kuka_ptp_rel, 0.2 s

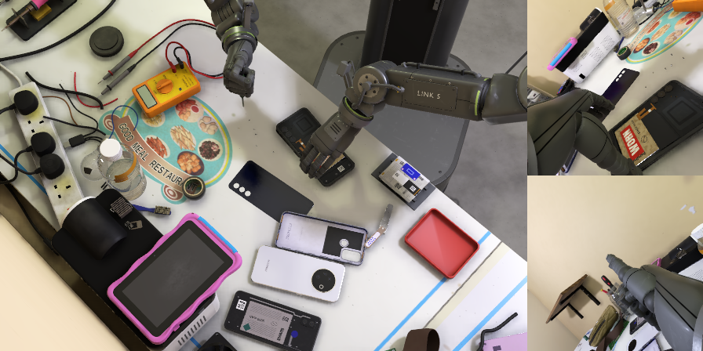R joints 24 74 -69 124 91 44 50, 448 -184 227, 42 90 10, 89 -43 15, 0, tips 59 78 67, 20 36 49, 5 35 43, -10 34 39, -24 31 40. L joints 77 15 -114 104 28 -56 85, 441 -70 41, 2 -1 -100, -85 53 -2, 81, tips 12 10 103, 17 -89 104, 3 -89 105, -11 -90 102, -23 -88 86. Torso joints 717. Base. Camera 1045 67 1380, -36 -16 -92, -34 94 -3

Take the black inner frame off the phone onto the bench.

L: PTP_REL {A1 -1.62, A2 -0.05, A3 -0.68, A4 -1.84, A5 -1.72, A6 2.26, A7 -0.60}
